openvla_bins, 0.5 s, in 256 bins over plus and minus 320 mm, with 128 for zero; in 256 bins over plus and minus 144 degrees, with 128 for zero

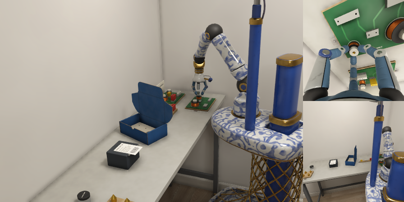R 322 -50 2206, 6 92 38, -96 15 -23, 26, tips 0 -21 146, 18 11 147, -18 10 146. Base. Camera 1691, -6 -93 -37

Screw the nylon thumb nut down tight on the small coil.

127 128 128 129 138 132 13 128 130 127 125 126 127 131 126 127 128 128 128
